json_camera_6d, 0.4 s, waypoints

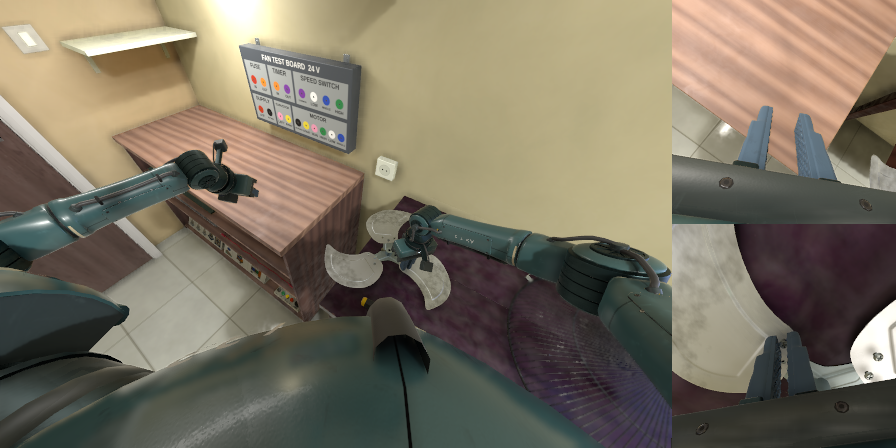R 219 130 712, -1 67 75, -97 19 -18, 8. L -251 -93 661, 12 7 99, 98 14 -13, 23. Base. Head 11 49. Camera 1395, 0 -66 -75
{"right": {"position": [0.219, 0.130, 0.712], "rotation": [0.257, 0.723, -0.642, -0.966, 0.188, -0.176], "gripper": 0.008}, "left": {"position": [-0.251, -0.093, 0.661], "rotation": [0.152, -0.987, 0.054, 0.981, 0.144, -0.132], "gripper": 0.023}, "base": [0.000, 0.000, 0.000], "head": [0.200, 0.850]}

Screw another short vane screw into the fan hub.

{"right": {"position": [0.216, 0.128, 0.711], "rotation": [0.257, 0.727, -0.637, -0.966, 0.195, -0.167], "gripper": 0.006}, "left": {"position": [-0.251, -0.092, 0.661], "rotation": [0.154, -0.986, 0.055, 0.979, 0.146, -0.139], "gripper": 0.023}, "base": [0.000, 0.000, 0.001], "head": [0.201, 0.847]}
